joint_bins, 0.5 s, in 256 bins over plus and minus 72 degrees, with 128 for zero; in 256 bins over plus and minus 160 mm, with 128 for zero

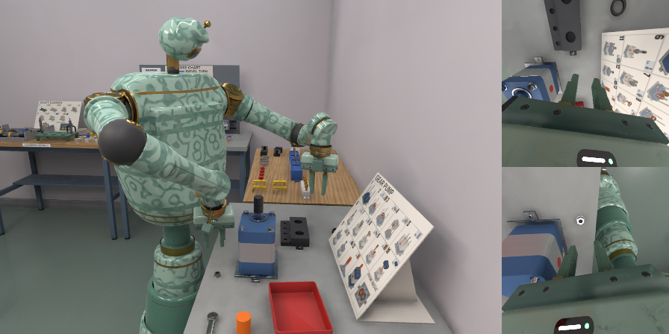R joints 92 28 -126 119 -109 55 -64, 280 -82 113, -21 20 -96, -68 -73 -1, 32. L joints 54 43 -49 107 120 -140 -146, 434 242 221, -1 0 -100, 94 34 -1, 26. Torso joints 466. Base. Camera 960 -741 621, -61 74 -28, 77 64 0

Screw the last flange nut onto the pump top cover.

138 104 114 130 108 131 94 74 128 129 129 127 128 128 127 61 127 128 128 128
